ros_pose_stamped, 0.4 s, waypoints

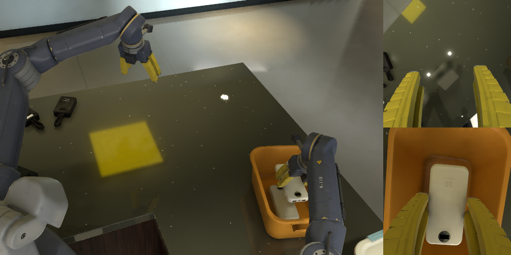R 813 -162 142, 22 24 -94, 75 -66 0, 67. L 693 422 331, 30 12 -95, 38 -92 0, 89. Camera -63 -416 1121, 58 46 -68, 66 -75 6
right_pose: {position: {x: 0.8126, y: -0.1624, z: 0.1417}, orientation: {x: -0.899, y: -0.405, z: -0.152, w: 0.067}}
right_gripper: {position: 0.0665}
left_pose: {position: {x: 0.6933, y: 0.4224, z: 0.3311}, orientation: {x: -0.968, y: -0.194, z: -0.159, w: 0.031}}
left_gripper: {position: 0.0885}

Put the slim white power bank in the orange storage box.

right_pose: {position: {x: 0.8125, y: -0.1617, z: 0.0706}, orientation: {x: -0.899, y: -0.405, z: -0.153, w: 0.067}}
right_gripper: {position: 0.0494}
left_pose: {position: {x: 0.6933, y: 0.4225, z: 0.3311}, orientation: {x: -0.968, y: -0.194, z: -0.159, w: 0.030}}
left_gripper: {position: 0.0882}
